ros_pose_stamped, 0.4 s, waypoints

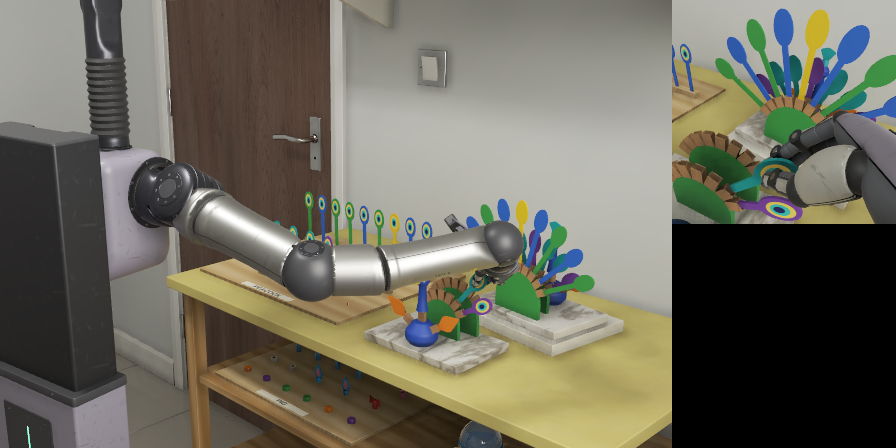R 399 -527 142, 18 62 -76, 98 -19 7, 0, tips 13 36 104, 20 45 105, 6 45 105, -8 36 47. Base. Camera -918 -1206 660, 77 58 -27, 60 -80 -1
pose: {position: {x: 0.3995, y: -0.5275, z: 0.1417}, orientation: {x: -0.716, y: -0.606, z: -0.287, w: 0.192}}
gripper: {position: 0.0000}
thumb: {thumb_x: 0.0126, thumb_y: 0.0360, thumb_z: 0.1039}
index: {index_x: 0.0198, index_y: 0.0447, index_z: 0.1050}
middle: {middle_x: 0.0056, middle_y: 0.0449, middle_z: 0.1046}
ring: {ring_x: -0.0083, ring_y: 0.0357, ring_z: 0.0466}
base: {forward: 0.0000, left: 0.0000, turn_left: 0.000}

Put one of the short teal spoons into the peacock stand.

pose: {position: {x: 0.4013, y: -0.5156, z: 0.1281}, orientation: {x: -0.715, y: -0.610, z: -0.283, w: 0.191}}
thumb: {thumb_x: 0.0187, thumb_y: 0.0720, thumb_z: 0.0799}
index: {index_x: 0.0152, index_y: 0.0260, index_z: 0.0951}
middle: {middle_x: 0.0032, middle_y: 0.0278, middle_z: 0.0934}
ring: {ring_x: -0.0082, ring_y: 0.0352, ring_z: 0.0469}
